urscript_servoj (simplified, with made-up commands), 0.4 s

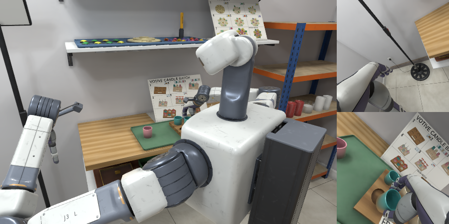R joints 72 80 -79 101 -121 57 -133, 556 -477 93, 0 0 -100, 95 -30 0, 46, tips 15 15 124, 24 76 125, 6 76 126, -10 43 56, -22 42 51. L joints 56 57 -28 115 59 -97 36, 539 317 236, 0 0 -100, -100 0 0, 96, tips 15 12 123, 21 -106 124, 4 -106 125, -12 -107 122, -28 -104 102. Torso joints 700. Base. Camera -207 527 675, 62 -68 -39, -73 -68 2
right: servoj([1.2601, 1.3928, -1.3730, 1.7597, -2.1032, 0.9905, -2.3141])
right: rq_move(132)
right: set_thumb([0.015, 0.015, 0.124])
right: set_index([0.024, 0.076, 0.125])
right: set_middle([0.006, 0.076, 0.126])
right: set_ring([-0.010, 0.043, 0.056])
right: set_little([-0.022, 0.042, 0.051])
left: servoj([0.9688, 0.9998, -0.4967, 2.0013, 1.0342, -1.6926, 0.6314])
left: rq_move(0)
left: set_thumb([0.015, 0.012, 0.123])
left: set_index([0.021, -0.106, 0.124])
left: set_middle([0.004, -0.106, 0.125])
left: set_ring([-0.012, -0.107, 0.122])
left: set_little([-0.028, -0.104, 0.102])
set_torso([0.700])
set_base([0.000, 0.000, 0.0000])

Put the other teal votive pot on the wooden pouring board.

right: servoj([1.2217, 1.4529, -1.3705, 1.6503, -2.0234, 0.8918, -2.4465])
right: rq_move(171)
right: set_thumb([0.017, 0.037, 0.120])
right: set_index([0.023, 0.064, 0.123])
right: set_middle([0.006, 0.065, 0.123])
right: set_little([-0.021, 0.042, 0.052])
